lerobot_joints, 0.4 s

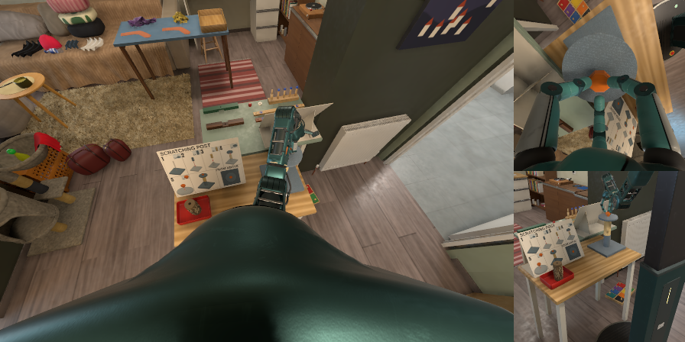R joints 15 37 79 -22 -82 -148, 591 -177 323, -1 0 -100, -64 77 1, 30, tips 0 -23 152, 20 11 153, -20 12 153. Torso joints 833. Base. Camera 96 -3 971, 50 -2 -87, -4 -100 0
{"j1.pos": 14.7, "j2.pos": 36.5, "j3.pos": 78.6, "j4.pos": -22.1, "j5.pos": -81.9, "j6.pos": -148.2, "grip.pos": 20, "thumb_x.pos": 0.0, "thumb_y.pos": -22.7, "thumb_z.pos": 152.3, "index_x.pos": 19.9, "index_y.pos": 11.5, "index_z.pos": 152.9, "middle_x.pos": -20.5, "middle_y.pos": 11.8, "middle_z.pos": 152.8, "t1.pos": 833.2, "forward.pos": 0.0, "left.pos": 0.0, "turn_left.pos": 0.0}

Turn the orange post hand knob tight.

{"j1.pos": 13.5, "j2.pos": 37.7, "j3.pos": 72.8, "j4.pos": -28.8, "j5.pos": -82.6, "j6.pos": -135.3, "grip.pos": 20, "thumb_x.pos": 0.0, "thumb_y.pos": -22.5, "thumb_z.pos": 152.3, "index_x.pos": 20.2, "index_y.pos": 11.5, "index_z.pos": 152.8, "middle_x.pos": -20.5, "middle_y.pos": 12.2, "middle_z.pos": 152.9, "t1.pos": 833.1, "forward.pos": 0.0, "left.pos": 0.0, "turn_left.pos": 0.0}
